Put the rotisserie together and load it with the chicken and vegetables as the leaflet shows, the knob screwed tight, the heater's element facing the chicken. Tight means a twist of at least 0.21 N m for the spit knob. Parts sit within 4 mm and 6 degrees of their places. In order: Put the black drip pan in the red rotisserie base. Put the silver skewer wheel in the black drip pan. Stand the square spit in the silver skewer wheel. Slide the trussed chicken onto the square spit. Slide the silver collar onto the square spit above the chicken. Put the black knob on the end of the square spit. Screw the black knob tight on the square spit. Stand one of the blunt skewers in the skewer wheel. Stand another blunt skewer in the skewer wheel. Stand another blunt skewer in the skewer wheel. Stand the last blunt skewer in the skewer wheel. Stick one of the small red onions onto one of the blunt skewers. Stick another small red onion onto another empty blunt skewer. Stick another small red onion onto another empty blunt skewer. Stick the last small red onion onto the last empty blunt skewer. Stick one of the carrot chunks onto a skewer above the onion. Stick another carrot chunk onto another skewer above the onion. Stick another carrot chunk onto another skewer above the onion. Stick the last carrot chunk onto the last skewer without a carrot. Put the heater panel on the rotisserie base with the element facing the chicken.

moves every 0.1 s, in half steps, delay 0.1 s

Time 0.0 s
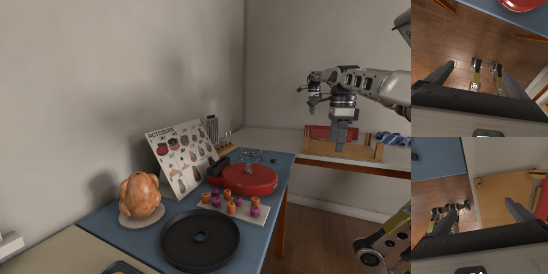C514 R666542556500600500541500591110e658491484 L606548402500600500541500591110e604507331

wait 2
R503500503
R509500505501498498500
R515498507504498495500
R518498509503498493500e496512505
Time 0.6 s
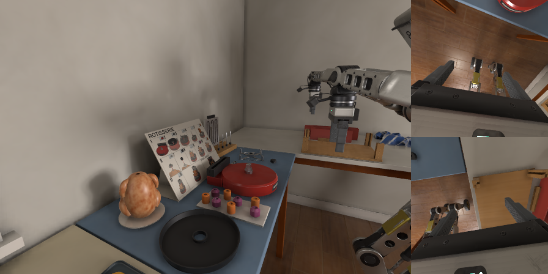C514 R668542557501600501541499591110e658491485 L606548402500600500541500591110e604507331

R524498512503496493500e494520508
R529498515505494491500e495518509
R535494518506494487500e497516510
R539492519507492485500e497520510
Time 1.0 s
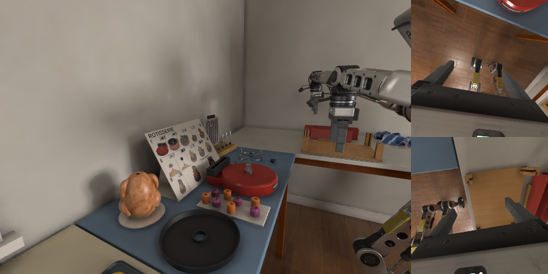C514 R673541559508600504537493593110e657494486 L606548402500600500541500591110e604507331

R543490517507490485500e496524512
R547488518507490482500e496526512
R549482519508490478500e496530515
R551478520507488475500e496534515
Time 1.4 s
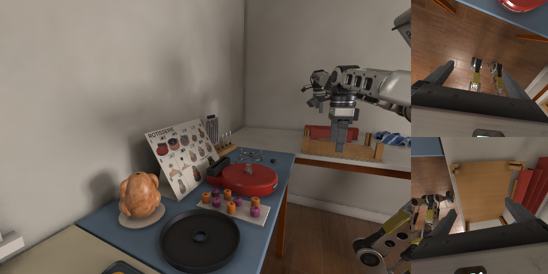C514 R683539564520597510529484594110e656499489 L606548402500600500541500591110e604507331

R552474519507486472500e496536515
R553468517507484469500e496540515
R553462514505484468500e499542520
R550458512503484464500e501544518
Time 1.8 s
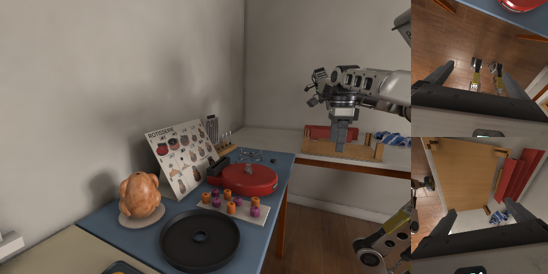C514 R695532568539590518514475596110e655507492 L606548402500600500541500591110e604507331

R545452511503482461500e500548513
R539444509501480457500e503550518
R532438505499480453500e505550517
R523434500496480451500e506554515
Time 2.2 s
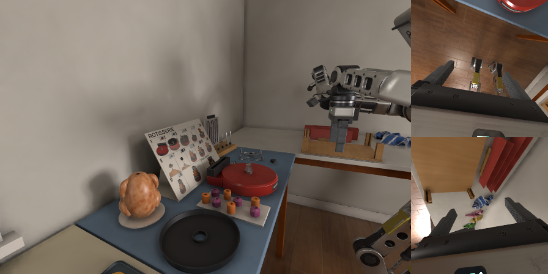C514 R704521570561575527492472596110e656517496 L606548402500600500541500591110e604507331

R511430496494480447500e510558516
R498428493491480444500e513562513
R484430487491482441500e514562511
R470430483488482439500e518562512
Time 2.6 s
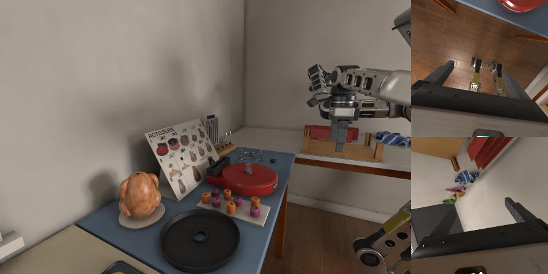C514 R706505569581547535468486594110e658530499 L606548402500600500541500591110e604507331

R454432481485484436500e521560509
R441438478483486432500e526558513
R426446477481488431500e528558510
R416454474480492430500e528550510
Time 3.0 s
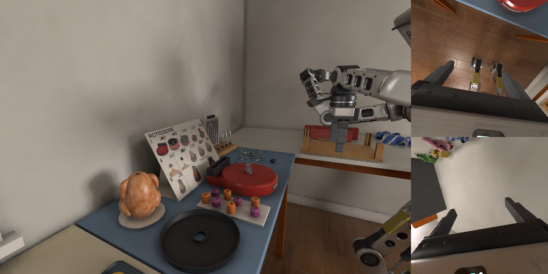C514 R694491564590507542457516589110e662543501 L606548402500600500541500591110e604507331

R406462470480494430500e531544512
R398472467480498430500e537540517
R394484466479502427500e539536519
R390498468479506424500e540532517
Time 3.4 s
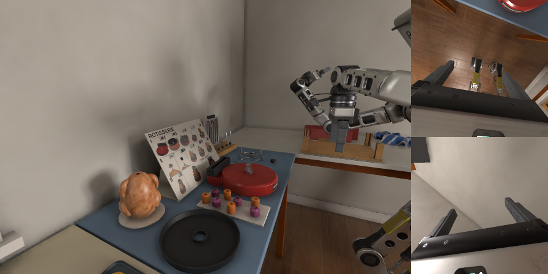C514 R670483556579462548477554581110e671555505 L606548402500600500541500591110e604507331

R388514467481510425500e542528518
R388532467482516424500e542524518
R390552465484520421500e543522519
R395568464490526420500e548520520
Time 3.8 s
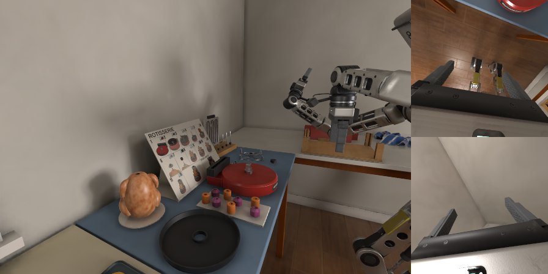C514 R648488549556433548515566574110e677559508 L606548402500600500541500591110e604507331

R408580462500532418500e554518523
R428578455518538420500e565508531
R461554443549540429500e577488544
R497516433574532446500
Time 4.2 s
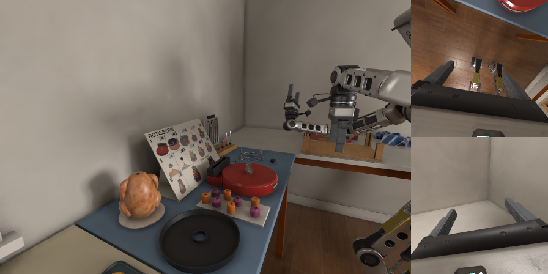C514 R629506537512404525571526565110e694562516 L606548402500600500541500591110e604507331

R521490427587516462500
R526484423588506471500
R526492423585500474500e563448533
R522506425584498472500e557452525
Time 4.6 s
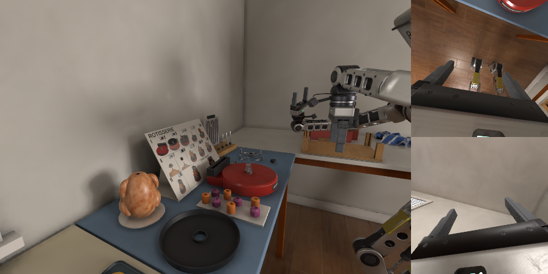C514 R633505523490405470577473558110e707554523 L606548402500600500541500591110e604507331

R519522428579498472500e551452520
R518540430575496473500
R516554433573494476500
R515566440572494478500
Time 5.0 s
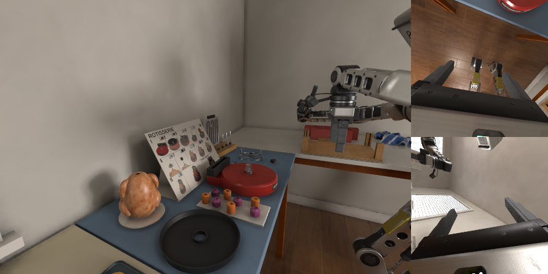C514 R637512508474441423565431531110e719544528 L606548402500600500541500591110e604507331

R517574447568492480500
R519580454565490480500
R520584462562488483500
R521584471563488486500
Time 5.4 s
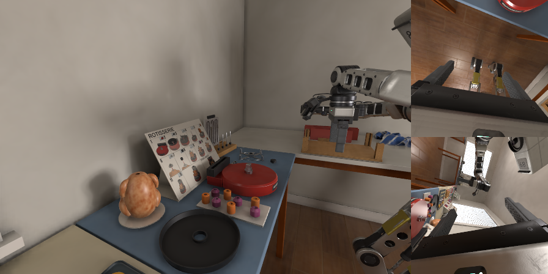C514 R641529497475490404553415495110e723537529 L606548402500600500541500591110e604507331

R522584482560488486500
R522580495557488487500e503480503
R522576505556490488500e500480503
R522570515554490490500e502484501
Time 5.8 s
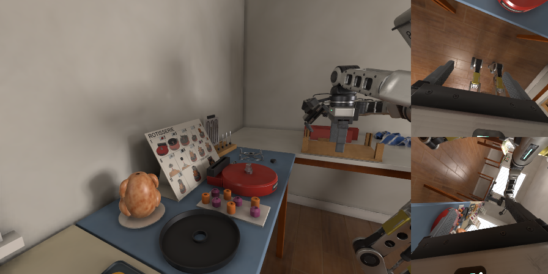C514 R646549494486540410546422458110e724532530 L606548402500600500541500591110e604507331

R521564525553492491500e502486501
R518556532550492492500e502486501
R517550537548494492500e499486502
R514542540546496494500
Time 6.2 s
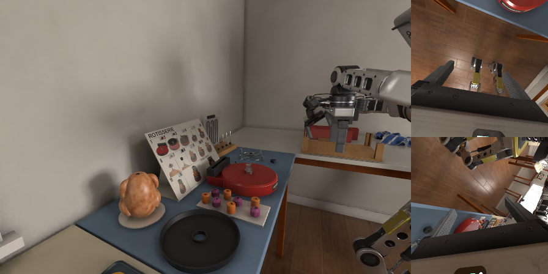C514 R650560500493569428545437436110e725530530 L606548402500600500541500591110e604507331

R515534543543496494500
R512528546541498494500
R509522546539498496500
R509516543537498496500e502488501
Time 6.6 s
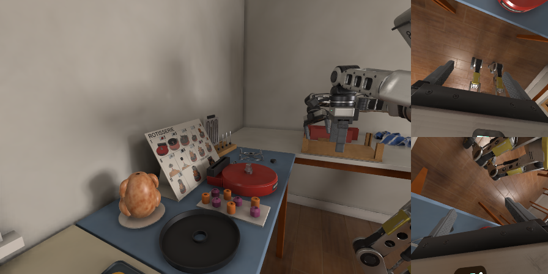C514 R652568509498588453544459420110e725528530 L606548402500600500541500591110e604507331

R507512542532500498500e504484501
R506508541530500498500
R506506538528500497500
R504502534525500497500
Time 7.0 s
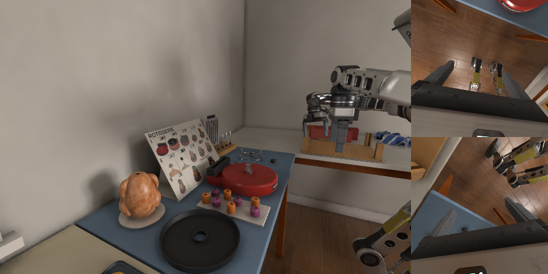C514 R654570518500597476544479413110e726526530 L606548402500600500541500591110e604507331

R503500531523500500500
R503498528520500501500
R502498522516500500500
R501498518513500500500
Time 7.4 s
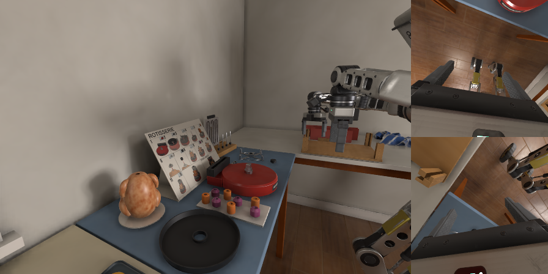C514 R655570525500600493543493410110e726525530 L606548402500600500541500591110e604507331

R500498516510500500500
R501498511507500501500
R501498506506500499500
hold
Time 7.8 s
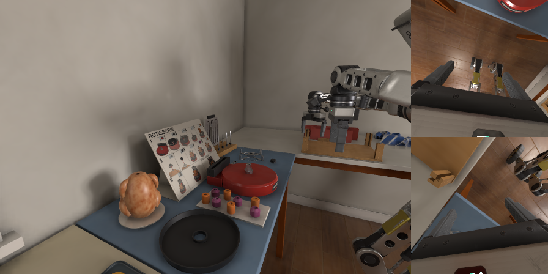C514 R655570528500600500543500410110e726525530 L606548402500600500541500591110e604507331

hold
hold
B500500501
B503500507
B507500518
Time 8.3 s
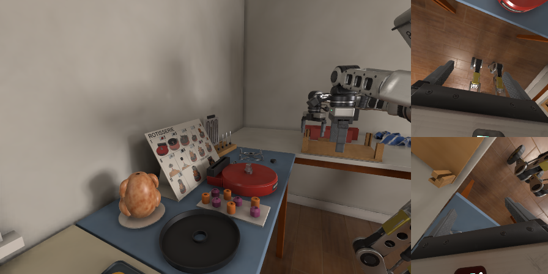C514 R655569528500600500544500410110e726525530 L606548402500600500541500591110e604507331

B511500529
R497502500 B515501539
L500500497 B519501549
R497500497 B523501557
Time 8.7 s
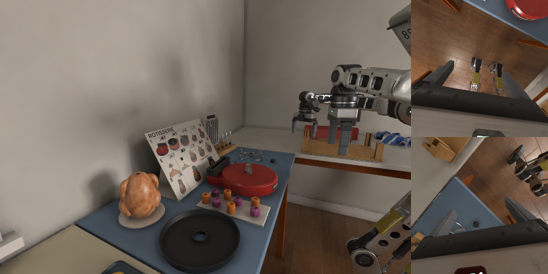C514 R637570524500600500552500415110e711525533 L601548394500600500532500595110e606507325

B525501564
B527502570
B528502574
B529502576
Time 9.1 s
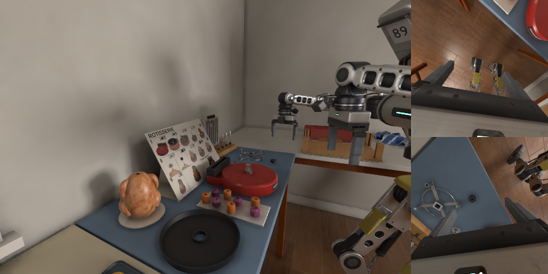C514 R602570511500600500569500427110e675525535 L594548376500600500512500599110e612507310

B530502577
R500500500 B530502577
B529502575
R500500500 B527502571
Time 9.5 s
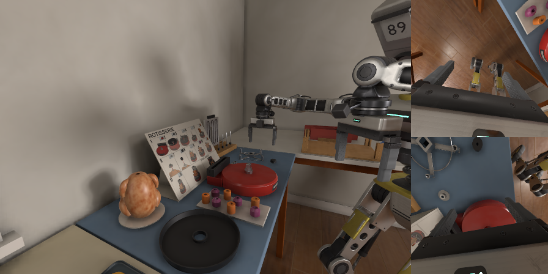C514 R567570487500600500584500445110e632525528 L590548354500600500488500599110e623507294

B525502565
B522501558
B519501550
B516501540
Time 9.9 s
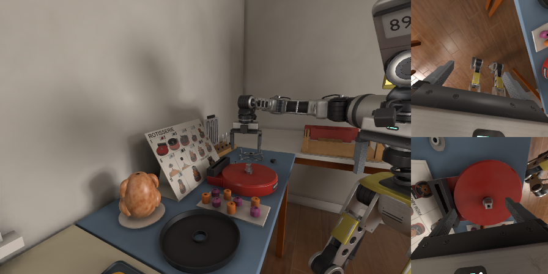C514 R542570462500600500593500462110e597525513 L591548336500600500469500595110e636507283

R502500501 B512500530
B507500520
R502500504 L500500503 B503500509
R502498504 L500500503 B502500498
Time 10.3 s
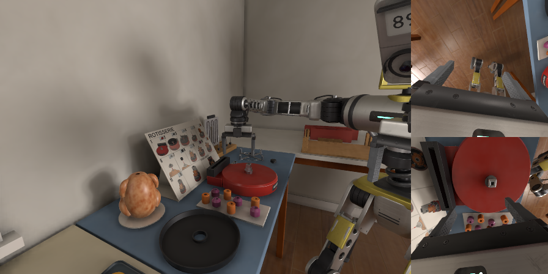C514 R534570450500600500595500470110e581525504 L592548328500600500462500592110e643507279

L499500502 B505500487
B509500477
L497500500 B513500467
B516499457
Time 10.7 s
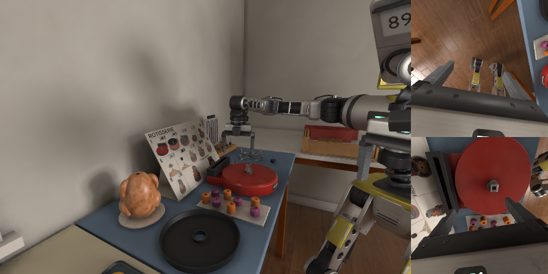C514 R534569456500600500594500466110e583525506 L586548331500600500466500594110e636507279

R500502503 B519499449
R500502503 L499500502 B522499441
R502500501500502500500 B524499435
R500500500 B526498429
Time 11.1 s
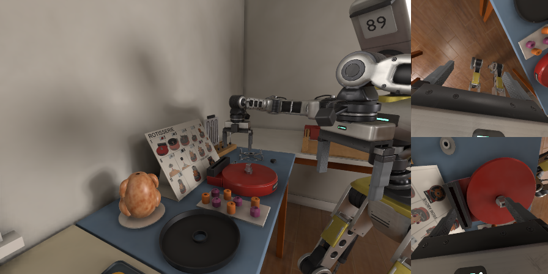C514 R537570474500600500587500450110e593525515 L567548342500600500482500598110e610507282

B528498425
L499500502 B529498423
B529498422
B528498422
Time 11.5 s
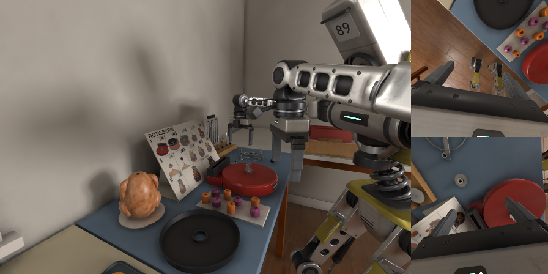C514 R545570497500600500573500431110e608525524 L544548362500600500505500600110e573507293

R502500501 B528498423
B527498426
B525498431
B523498437
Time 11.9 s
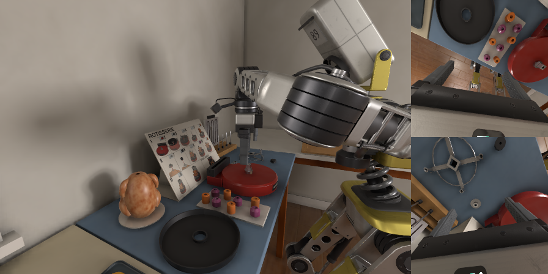C514 R559570519500600500555500416110e627525530 L527548387500600500528500596110e538507314

B521499444
R498500499 B518499451
B515499460
L501500498 B511500470
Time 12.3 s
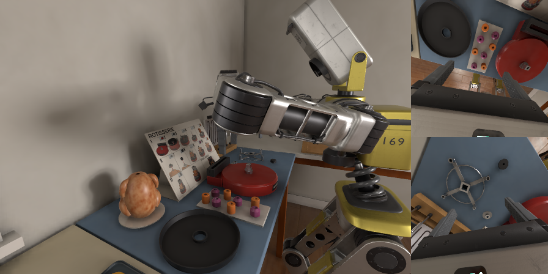C514 R571570532500600500540500408110e641525532 L518548407500600500544500590110e516507335

B507500480
R498498499 B503500491
R498500499500498500500 L501500498
R498500499
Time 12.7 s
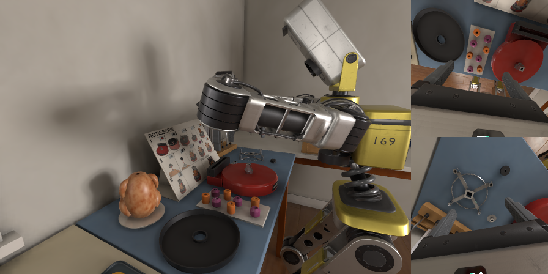C514 R575570535500600500536500407110e647525532 L516548414500600500548500588110e509507343

hold
hold
hold
B504500495
B511500488
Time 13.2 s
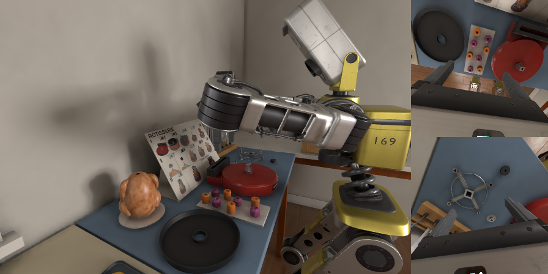C514 R575570535500600500536500407110e646525532 L516548413500600500548500588110e509507343

B515500484
B510500489
hold
hold
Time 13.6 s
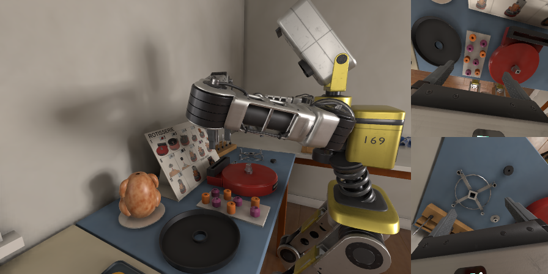C514 R575570539500600500533500406110e647525533 L512549420500600500551500586110e502507349

hold
hold
hold
hold
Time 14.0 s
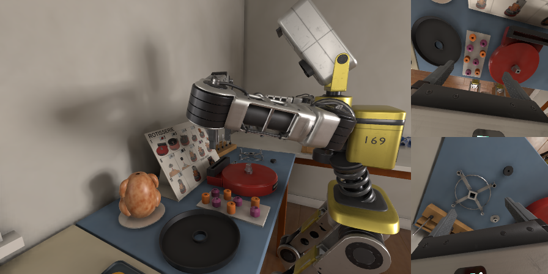C514 R576570539500600500533500406110e647525533 L513548419500600500551500586110e503507349

R495522506500514500460 L491520480500490500460
R490546512500528500460 L483544458500478500460
R486564514500540500460 L476562440500468500460
R483574517500548500500 L471570431500462500482
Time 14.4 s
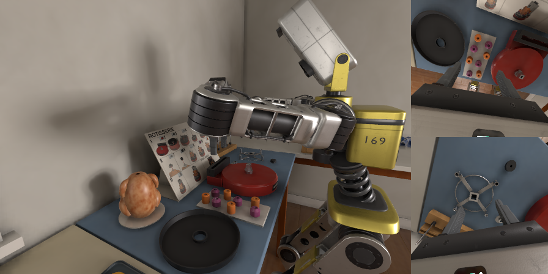C514 R574576540500600500519500402056e646526533 L510555413500600500541500591070e503510344

R485572519500548500500 L469574427500460500500
R486562517500540500500 L469574427500460500500
R490548512502530501500 L469574427500460500500
R492532509502522501500 L469572427500460500500
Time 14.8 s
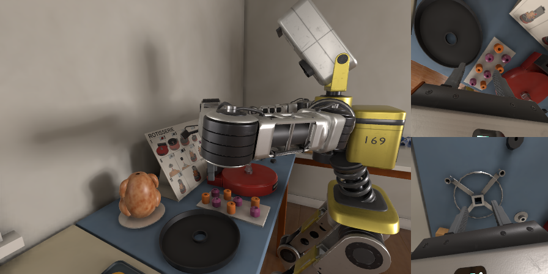C514 R571591544500600500486500401052e642530533 L504571397500600500512500599062e509519327

R496516505 L468572425500460500500
L469574427500460500500
R501500498500500500500 L473568432500464500500
L475560442500468500500
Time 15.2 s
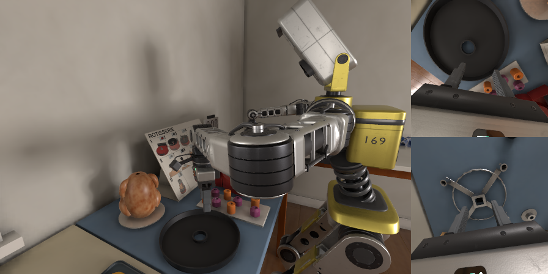C514 R570594545500600500479500402052e641532533 L497587381500600500481500598062e519524314

R500500500 L480546455499474502500
L487530469499482502500
L493514484
L499504494500498500500
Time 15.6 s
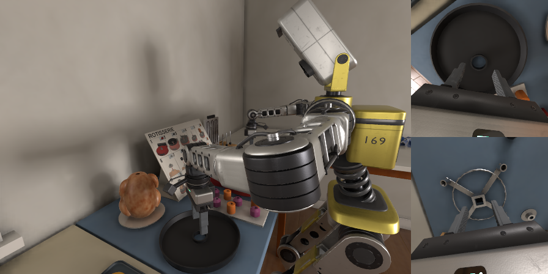C514 R570594545500600500479500402052e641532533 L493596372500600500465500594062e524526308

hold
L500500500
L499502502
L499516502
L500530500
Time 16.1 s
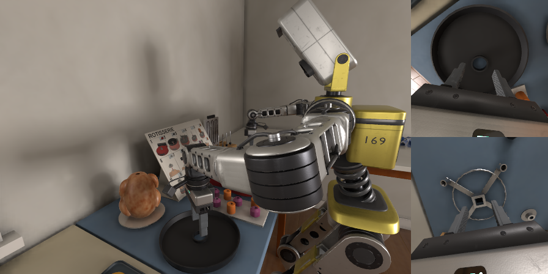C514 R570594545500600500479500402052e641532533 L493597371500600500465500594062e525526308

L500538500
L499538502
L500528500
L501514498
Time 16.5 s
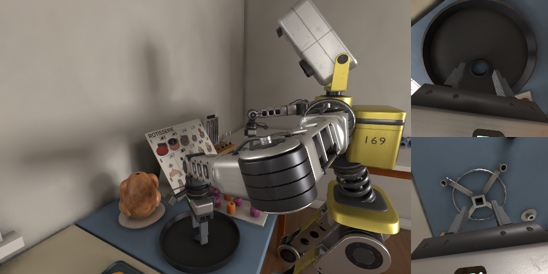C514 R570594545500600500479500402052e641532533 L493604372500600500465500594062e523527310

hold
hold
L499500502500500500460
L499500502500500500460
